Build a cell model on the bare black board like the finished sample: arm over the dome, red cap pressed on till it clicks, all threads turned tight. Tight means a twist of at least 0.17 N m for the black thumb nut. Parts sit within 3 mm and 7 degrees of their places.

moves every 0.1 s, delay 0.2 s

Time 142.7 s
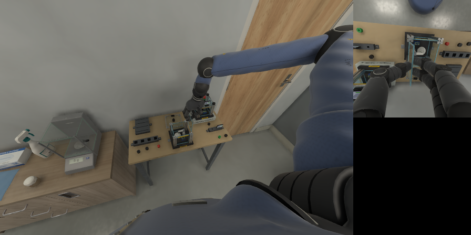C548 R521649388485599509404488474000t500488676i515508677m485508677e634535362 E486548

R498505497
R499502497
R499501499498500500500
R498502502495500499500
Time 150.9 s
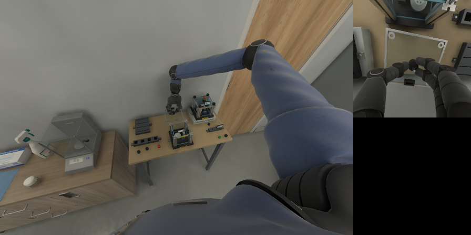C548 R492673431493600500406493466013t500482676i515518678m485517678e586544385 E486548

R505467479500458499500e502470497
R506478476500456499500e500477497
R505481477499456499500e501476496
R505485477499456500500e497479497
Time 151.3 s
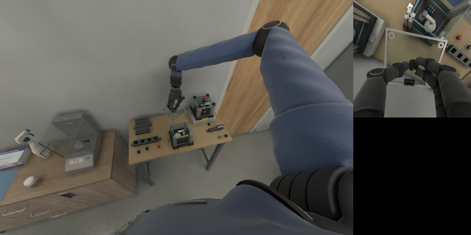C548 R494661423495600497439495421013t500482676i515518678m485517678e589531384 E486548

R505488477500455499500e497480497
R505490477500456499500e497481497
R505492476499456499500e497482497
R506494477499456499500e497483497
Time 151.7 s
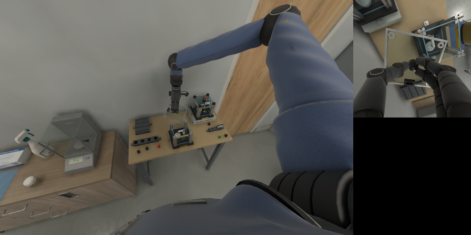C548 R497656413499600496500496400013t500482676i515518678m485517678e589521382 E486548

R505495477500456499500e497484497
R505497476500456500500
R505498476500457500500e505502499
R506499477500456499500e506506500
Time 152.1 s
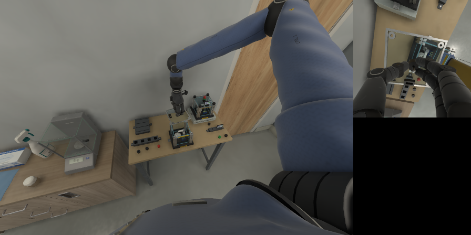C548 R499654404503600497561496421013t500482676i515518678m485517678e588514380 E486548

R506501477500456499500e503499499
R505503477499457499500e502501500
R505505476499457499500e508512501
R505510476499456499500
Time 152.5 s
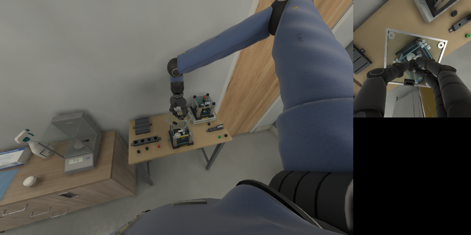C548 R502656395505600500596495473013t500482676i515518678m485517678e589514380 E486548

R506514478500459500500
R503517484500471500500e505519503
R502518489500484500500e508530504
R500511495500494500500e507521502
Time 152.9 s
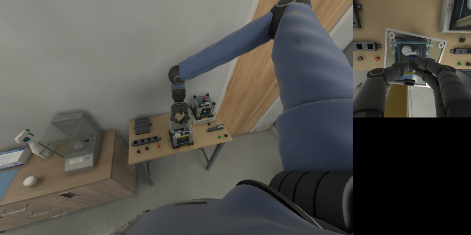C548 R504662387506600503596494528013t500482676i515518678m485517678e591520381 E486548

Re504509500
hold
hold
hold
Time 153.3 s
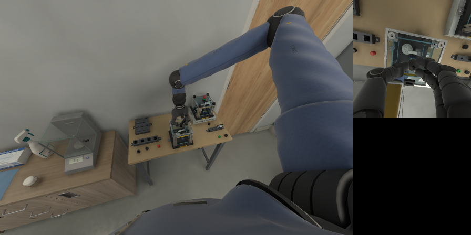C548 R504665386505600503594494534013t500482676i515518678m485517678e593525381 E486548

hold
hold
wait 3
R499500498500498500500
R498503498500497499500
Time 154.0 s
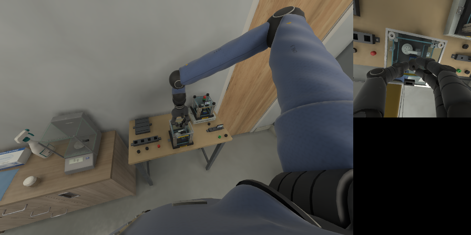C548 R504665386505600503594494533013t500482676i515518678m485517678e593525381 E486548

R499504498
R499503498
R500502498
R500502499
